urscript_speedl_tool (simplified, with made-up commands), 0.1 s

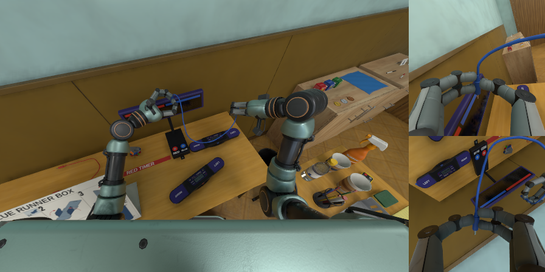R 120 380 376, -51 66 55, -85 -49 -19, 4, tips 0 -12 129, 12 9 130, -12 8 131. L -133 379 462, 64 4 76, 65 50 -57, 4, tips 0 12 129, 12 -8 130, -12 -9 131. Base. Head 0 55. Camera 810, 0 82 57, 100 0 0

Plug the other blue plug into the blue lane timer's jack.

right: speedl(in_tool([0.000, 0.000, 0.000, 0.00, 0.00, 0.00]), a=5)
right: rq_move(255)
right: set_thumb([0.000, 0.000, 0.000])
right: set_index([0.000, 0.000, 0.000])
right: set_middle([0.000, 0.000, 0.000])
left: speedl(in_tool([0.000, 0.000, 0.000, 0.00, 0.00, 0.00]), a=5)
left: rq_move(255)
left: set_thumb([0.000, 0.000, 0.000])
left: set_index([0.000, 0.000, 0.000])
left: set_middle([0.000, 0.000, 0.000])
set_base([0.009, -0.048, -0.02])
set_head([0.00, 0.00])
